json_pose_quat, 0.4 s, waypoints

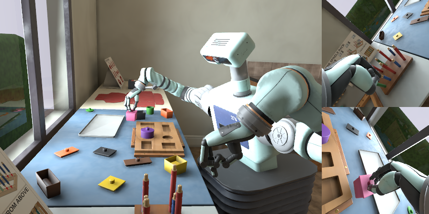R 399 -487 895, 0 -1 -100, 98 18 0, 10, tips 12 28 105, 20 51 106, 5 50 105. L 475 353 1001, 0 0 -100, -87 49 0, 0, tips 18 -37 68, 14 -41 105, 5 -37 63. Base. Camera 753 699 1247, -39 -88 -26, -92 39 5
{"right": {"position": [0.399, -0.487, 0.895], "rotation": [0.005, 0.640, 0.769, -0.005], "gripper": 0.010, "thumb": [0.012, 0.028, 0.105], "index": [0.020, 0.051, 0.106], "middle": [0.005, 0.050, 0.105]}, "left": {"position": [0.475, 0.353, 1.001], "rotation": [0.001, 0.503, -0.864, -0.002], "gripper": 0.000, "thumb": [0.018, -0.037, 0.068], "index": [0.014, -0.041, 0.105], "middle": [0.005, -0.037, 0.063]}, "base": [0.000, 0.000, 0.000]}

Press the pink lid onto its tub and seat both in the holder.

{"right": {"position": [0.371, -0.383, 0.896], "rotation": [0.000, 0.573, 0.820, 0.001], "gripper": 0.000, "thumb": [0.012, 0.031, 0.104], "index": [0.020, 0.048, 0.105], "middle": [0.006, 0.050, 0.106]}, "left": {"position": [0.475, 0.353, 1.002], "index": [0.014, -0.041, 0.104]}}
